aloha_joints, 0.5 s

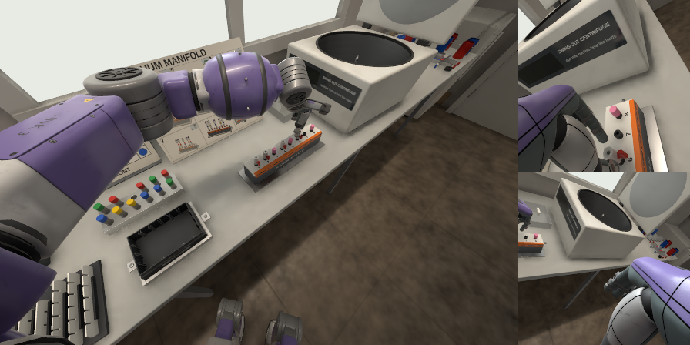R joints 49 77 33 131 89 -109 35, 358 -352 1114, 0 0 -100, 100 0 0, 96, tips 15 -12 123, 21 106 124, 4 106 125, -13 107 122. L joints 110 18 -88 79 52 -61 52, 636 -25 867, 0 0 -100, -95 30 0, 13, tips 15 -27 125, 15 -67 125, 6 -44 74, -10 -40 66. Torso joints 375. Base. Head 12 54. Camera 174 15 1244, 57 12 -81, 21 -98 0
[1.920, 0.308, -1.541, 1.374, 0.912, -1.067, 0.905, 0.14, 0.015, -0.027, 0.125, 0.015, -0.067, 0.125, 0.006, -0.044, 0.074, -0.010, -0.040, 0.066, 0.849, 1.338, 0.576, 2.288, 1.558, -1.896, 0.613, 1.00, 0.015, -0.012, 0.123, 0.021, 0.106, 0.124, 0.004, 0.106, 0.125, -0.013, 0.107, 0.122, 0.375, 0.000, 0.000, 0.000, 0.208, 0.948]

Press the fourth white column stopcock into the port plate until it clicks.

[1.929, 0.305, -1.578, 1.365, 0.920, -1.038, 0.923, 0.06, 0.015, -0.033, 0.125, 0.015, -0.062, 0.125, 0.006, -0.044, 0.074, -0.010, -0.040, 0.065, 0.849, 1.338, 0.577, 2.288, 1.559, -1.896, 0.613, 1.00, 0.015, -0.012, 0.123, 0.021, 0.106, 0.124, 0.004, 0.106, 0.125, -0.013, 0.107, 0.122, 0.375, 0.000, 0.000, 0.000, 0.211, 0.947]
